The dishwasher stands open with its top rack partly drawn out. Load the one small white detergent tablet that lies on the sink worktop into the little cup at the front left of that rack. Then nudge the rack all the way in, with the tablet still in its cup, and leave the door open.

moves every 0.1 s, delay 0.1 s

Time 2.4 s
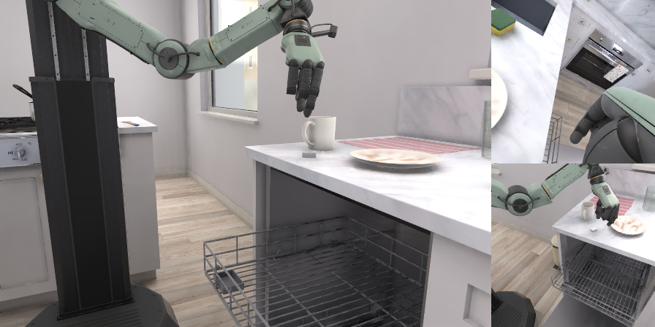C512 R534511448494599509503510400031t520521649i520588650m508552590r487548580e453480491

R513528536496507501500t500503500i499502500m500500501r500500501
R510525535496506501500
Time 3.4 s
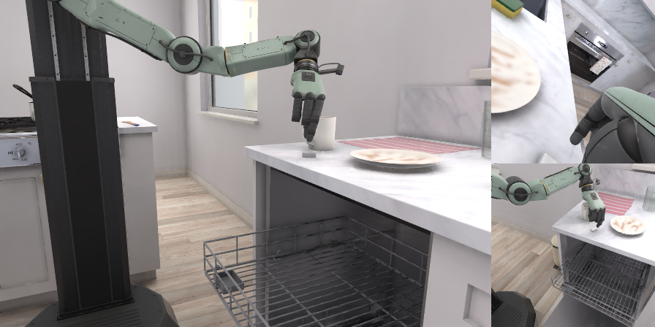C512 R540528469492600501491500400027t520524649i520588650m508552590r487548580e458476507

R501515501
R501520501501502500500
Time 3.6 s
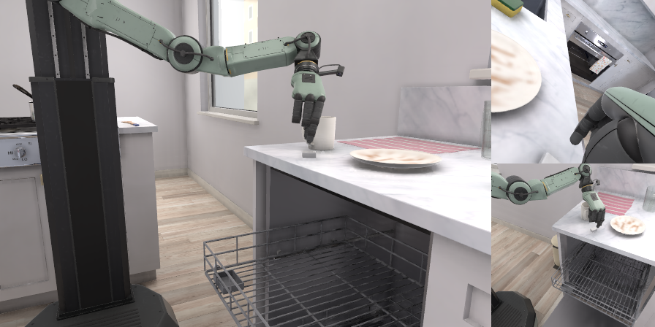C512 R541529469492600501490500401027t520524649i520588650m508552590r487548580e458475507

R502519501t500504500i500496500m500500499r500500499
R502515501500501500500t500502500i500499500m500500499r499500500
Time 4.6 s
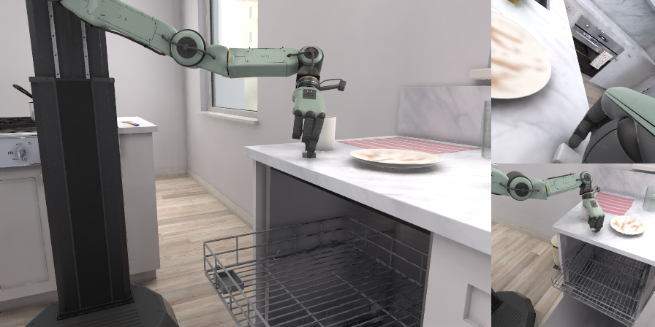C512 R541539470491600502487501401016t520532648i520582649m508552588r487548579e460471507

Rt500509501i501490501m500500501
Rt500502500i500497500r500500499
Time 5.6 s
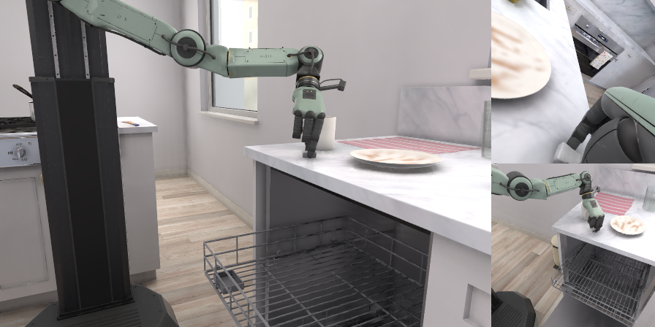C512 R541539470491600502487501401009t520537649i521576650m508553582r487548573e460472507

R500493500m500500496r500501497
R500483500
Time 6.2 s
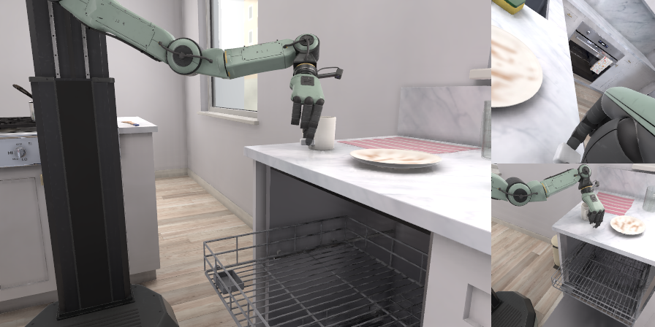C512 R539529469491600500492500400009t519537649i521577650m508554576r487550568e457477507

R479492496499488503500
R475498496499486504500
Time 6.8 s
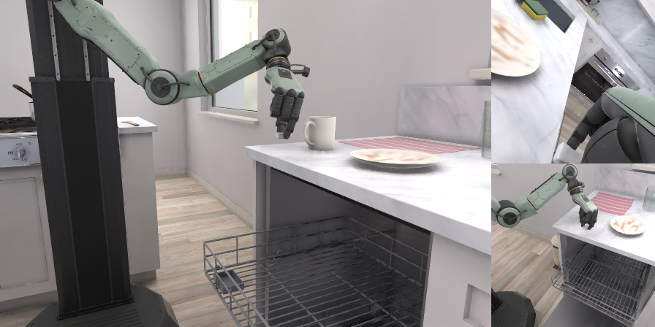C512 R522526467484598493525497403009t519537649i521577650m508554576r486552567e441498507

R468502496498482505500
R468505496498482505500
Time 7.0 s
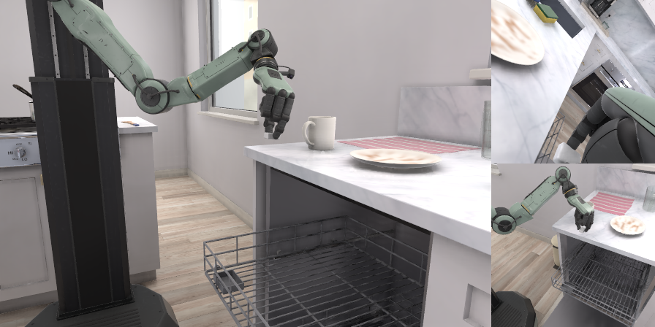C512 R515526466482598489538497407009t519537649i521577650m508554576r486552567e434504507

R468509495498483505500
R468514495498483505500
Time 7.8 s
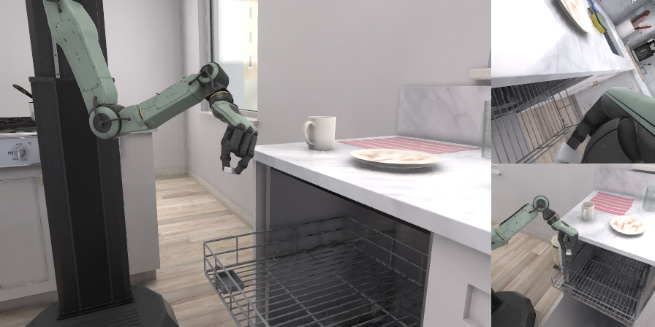C512 R490550462478594474575499434009t519537649i521577650m508554576r486552567e399523508

R496553500
R499553501
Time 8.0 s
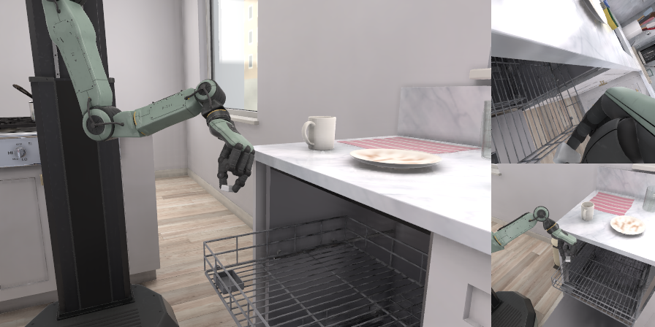C512 R489562462478594474577501436009t520537649i521577650m508554576r486552567e394524509

R500554501
R500554500
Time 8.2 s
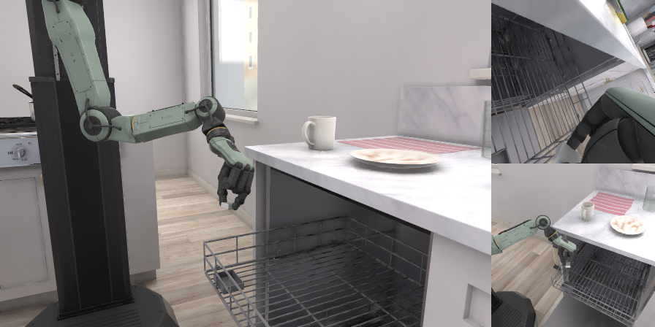C512 R489574462478594474577501436009t520537649i521577650m508554576r486552567e392525509

R500553500
R500552500
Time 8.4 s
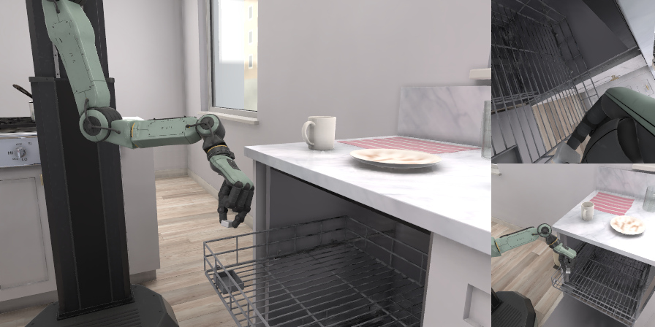C512 R488586462477594474577501436009t520537649i521577650m508554576r486552567e391525509

R501549501
R501545501
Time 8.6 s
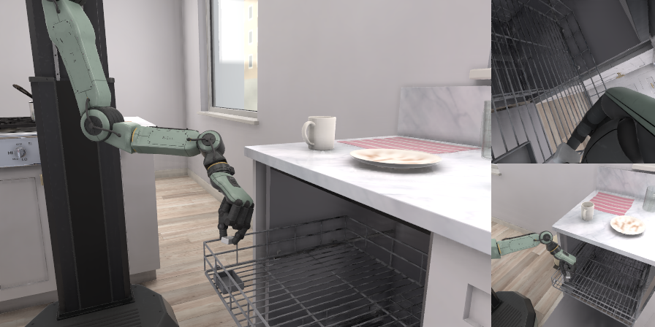C512 R488598462477594474577501436009t520537649i521577650m508554576r486552567e392525509

R501536500
R500526500
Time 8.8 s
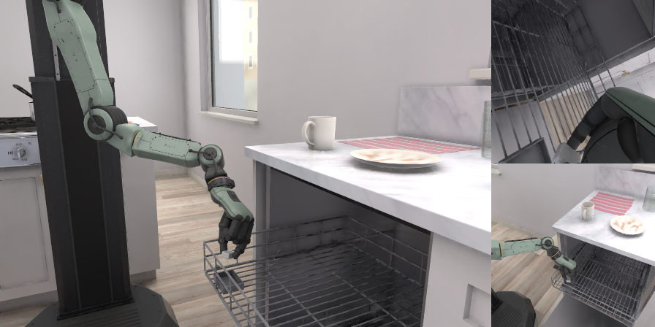C512 R488609462477594474577501436009t520537649i521577650m508554576r486552567e396524508

R501514500
hold
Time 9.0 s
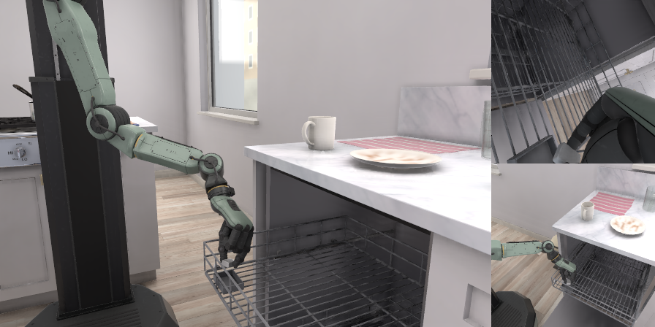C512 R488612462478594474577501436009t520537649i521577650m508554576r486552567e397524508

hold
hold
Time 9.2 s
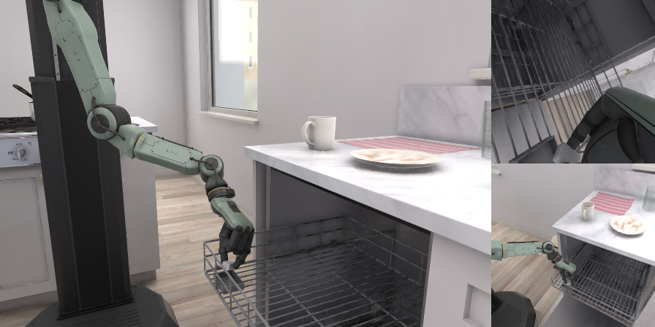C512 R489612462478594474577500436009t520537649i521577650m508554576r486552567e397523508

R499508500500499500500
R498517501
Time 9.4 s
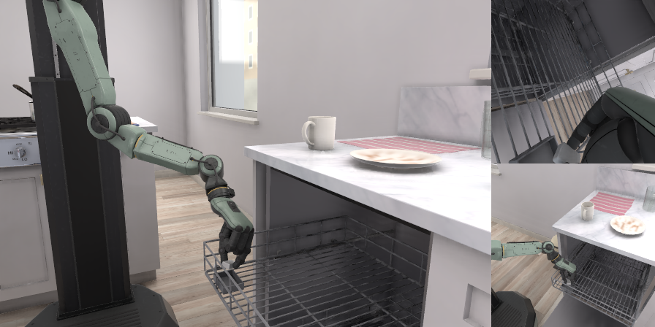C512 R489613462478594474577500436009t520537649i521577650m508554576r486552567e397523508

R498519501
R499517500
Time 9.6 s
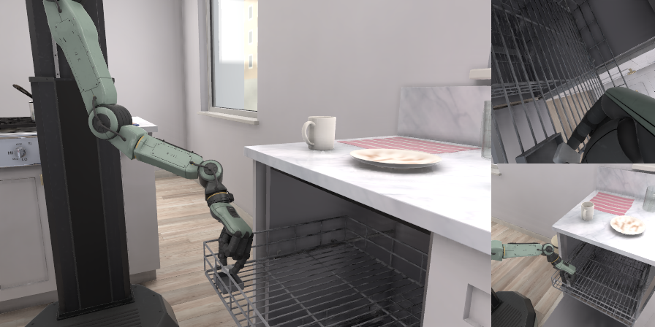C512 R488617462478594474577500437009t520537649i521577650m508554576r486552567e399523508

R499515500
R499512501
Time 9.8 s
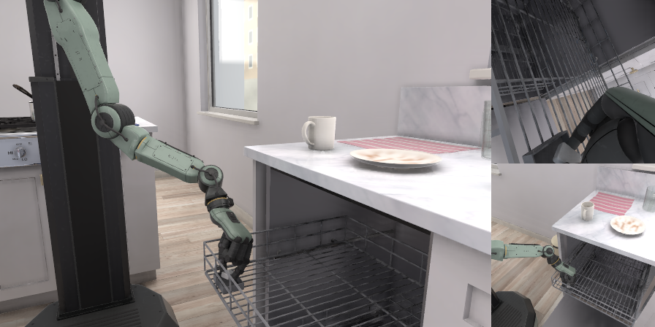C512 R488621462478594474577500437009t520537649i521577650m508554576r486552567e401522507

R499509501
R500507500t502509498i501491498
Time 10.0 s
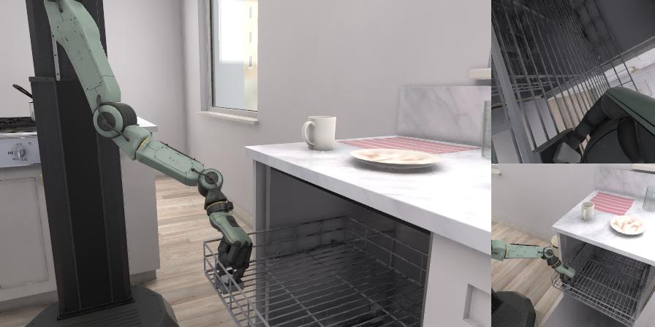C512 R488624462478594474577500437009t520537649i521577650m508554576r486552567e402522507

R499504500t501503499i500497499
Rt500499500i500501500
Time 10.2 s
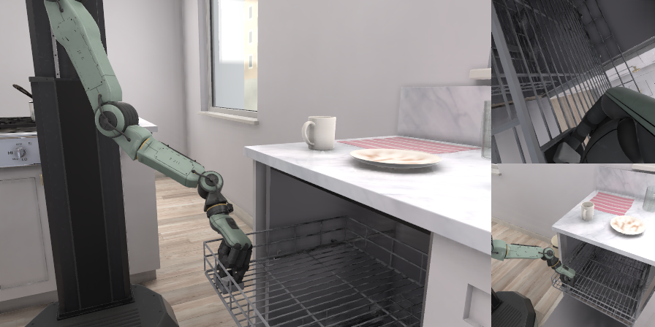C512 R488625462478594474577500437010t520536649i521577650m508554576r486552567e404521507

hold
Rt500499500i500501500
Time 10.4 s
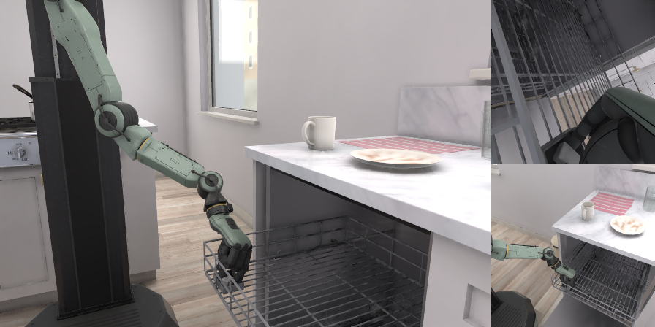C512 R487625462478594474577500437012t520535649i521578650m508554576r486552567e404521507

hold
Rt500497500i500503500
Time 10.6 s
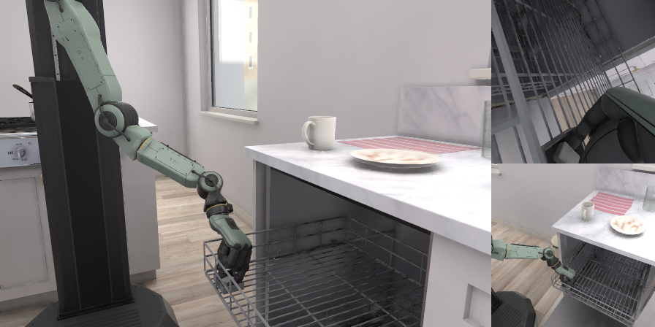C512 R487625462478594474577500437012t520535649i521579650m508554576r486552567e404521507

R500500500t500496500i500504500
Ri500503500m500500501r500499501
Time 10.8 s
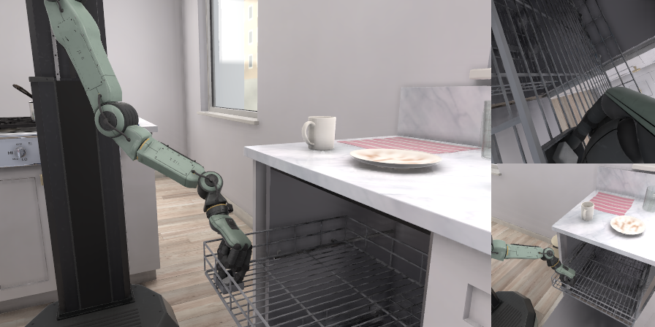C512 R487625462478594474577500437014t520533649i521580650m508554576r486552567e404521507

Ri499501500m500499506r500498505
Rt500499500m500498509r501497508
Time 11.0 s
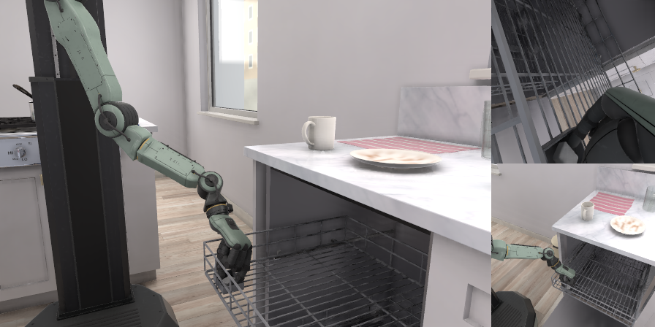C512 R487625462478594474577500437018t520531649i521582650m508554577r486552568e404521507

Rm500498509r501497508
Rm500500506r500499506
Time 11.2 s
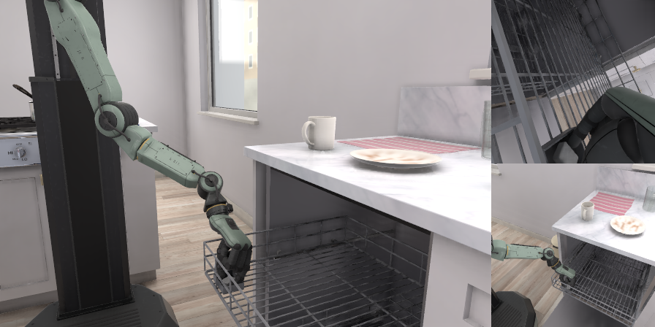C512 R487625462478594474577500437017t520531649i520582650m508552583r486549574e404521507

Rm500500503r500500504
Rm500501503r500500503
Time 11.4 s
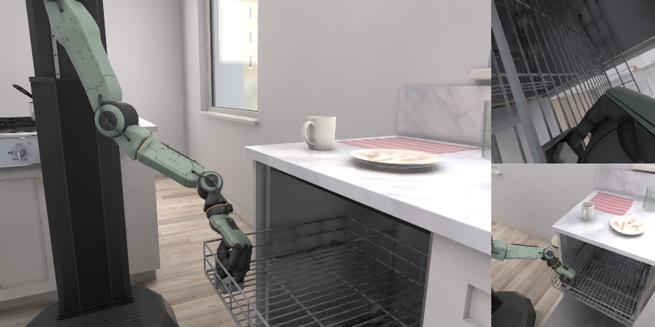C512 R487625462478594474577500437017t520531649i520582650m508552587r486548577e404521507

R500499500t500499500i500501500
R500491500t499497500i499502500
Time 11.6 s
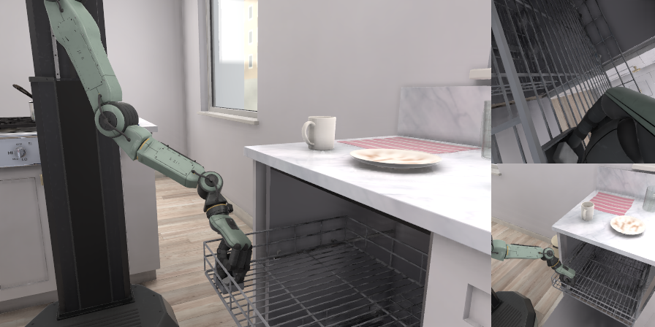C512 R487625462478594474577500437017t520531649i520582650m508552588r487548579e404521507

R501481501
R501472501500498500500t500498500
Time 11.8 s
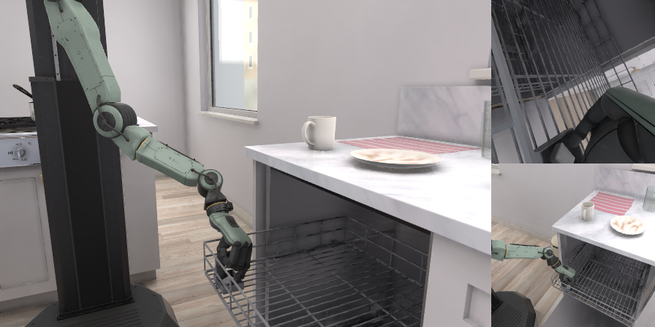C512 R487622462478594474577500437020t520529649i520584650m508552589r487548579e402522507

R500466500501496499500
R499465499502493498500
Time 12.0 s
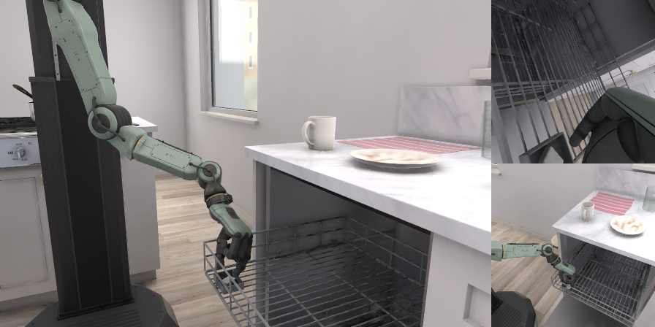C512 R488615462479594474579500438021t519528649i520584650m508552589r487548579e398523508

R498465499503490497500
R494469499504488497500
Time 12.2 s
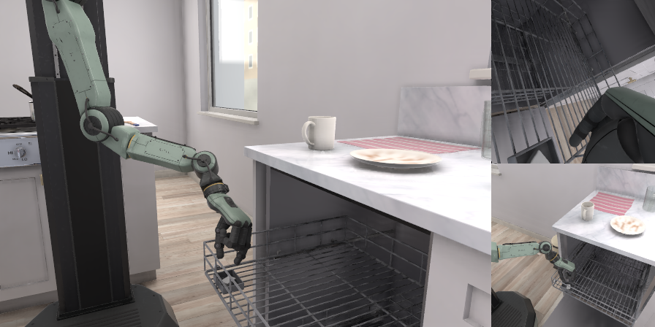C512 R488608462483595474582499443021t520528649i520584650m508553589r487548579e392525509

R487476498505486497500
R481485496506484496500
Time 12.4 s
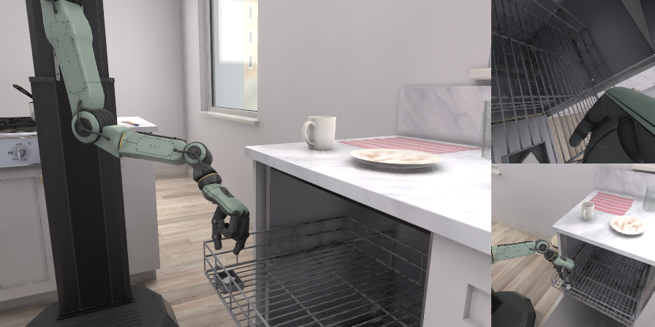C512 R486601462488596476588499452021t520528649i520584650m508553589r487548579e385526509

R477492495506484496500
R475497495505485496500
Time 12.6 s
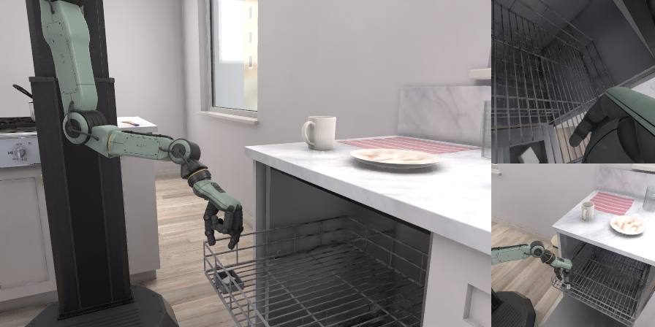C512 R482598462494598479593498463021t520528649i520584650m508553589r487548579e378527511

R476500496504486496500
R477501495504487496500
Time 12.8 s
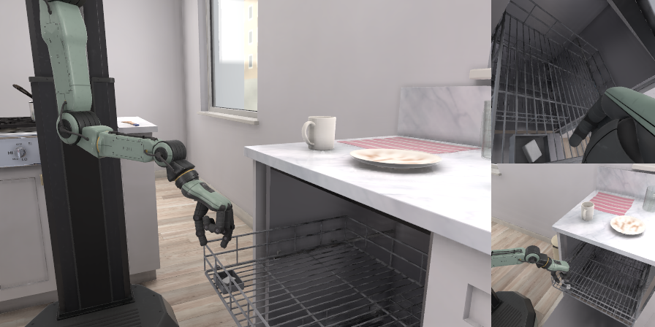C512 R477598461499598482596496474021t520528649i520584650m508553589r487548579e372527512

R477502495505487497500
R476503496505486497500
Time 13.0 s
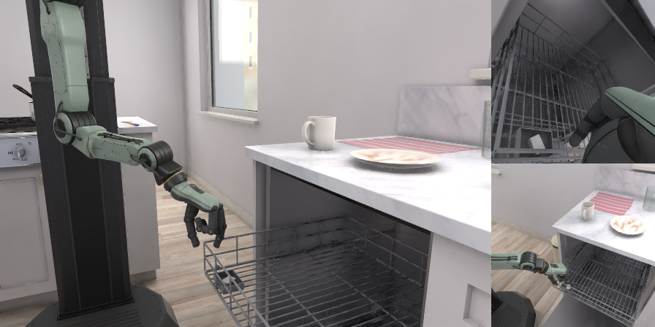C512 R470598460504599487599494486021t520528649i520584650m508553589r487548579e368527515

R478506496505486496500
R481511497505485496500
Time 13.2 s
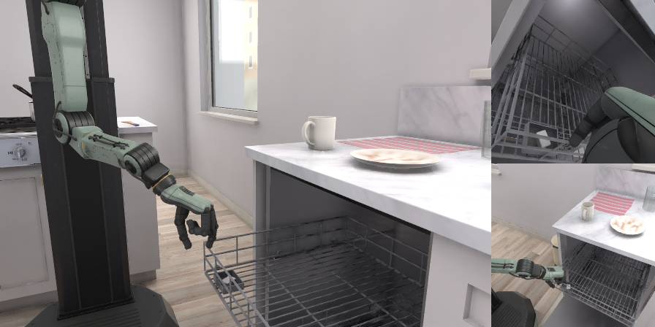C512 R467599460508599490599491494021t520528649i520584650m508553589r487548579e367527516

R487516498505485496500
R495523499505485497500
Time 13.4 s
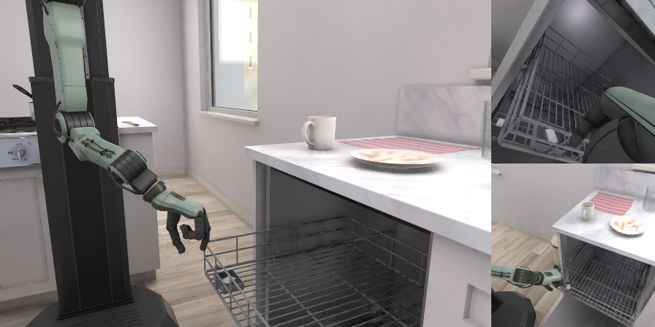C512 R463602459512599495599488505021t520528649i520584650m508553589r487548579e367527516

R501525500504487497500
R503522500503490497500
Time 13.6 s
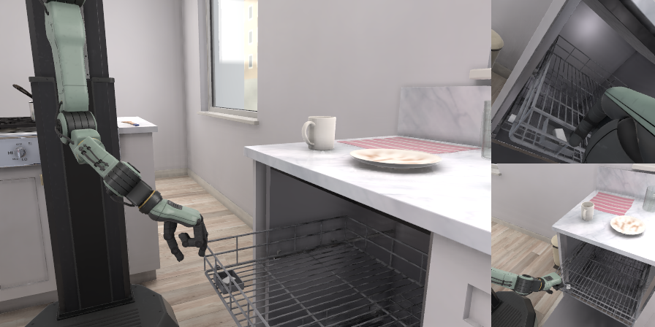C512 R463607459515599500598485516021t520528649i520584650m508553589r487548579e371527512

R502515500502494499500
R501506501
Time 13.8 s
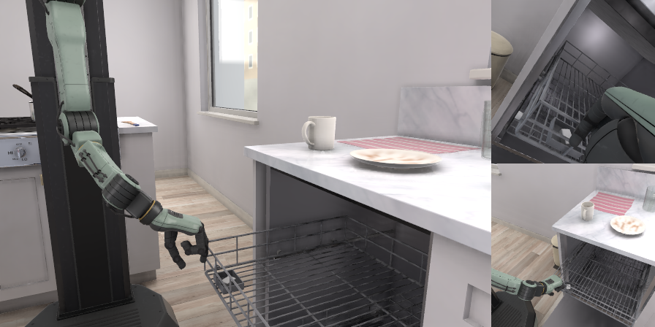C512 R463612460518598503596482522021t520528649i520584650m508553589r487548579e374527508

hold
R499500501500500500500
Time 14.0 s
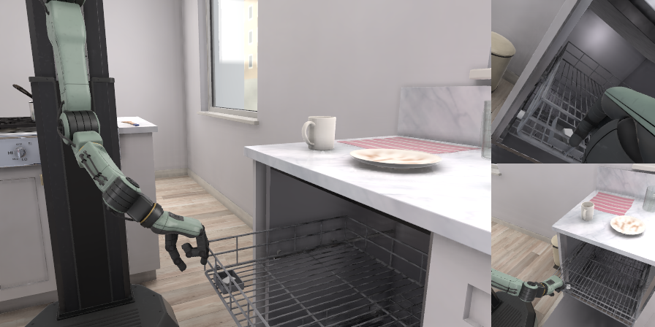C512 R464612460517598503596482523021t520528649i520584650m508553589r487548579e375527507

R500500500
hold
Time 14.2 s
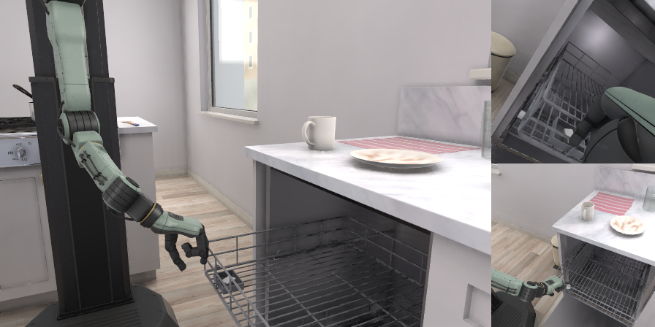C512 R463612460517598503596482523021t520528649i520584650m508553589r487548579e375527507

R503500501
R507500504
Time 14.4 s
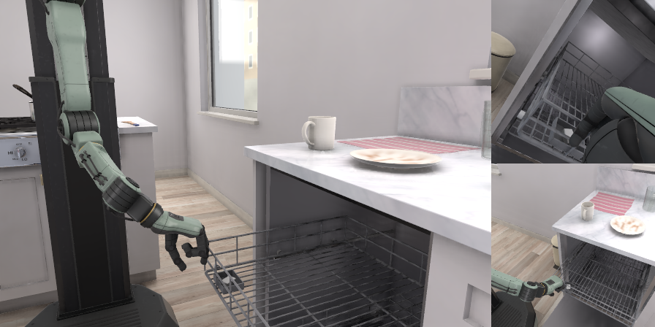C512 R464612460517598503596482523021t520528649i520584650m508553589r487548579e375527507

R513500506
R517500507
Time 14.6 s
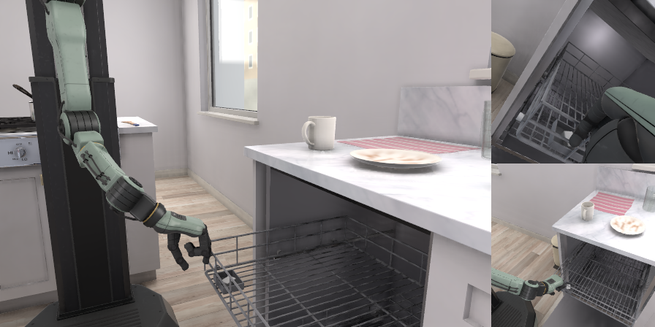C512 R466612461517598503596482523020t520528649i520582650m508552589r487548579e376527506

R522500510
R527500512i500504500
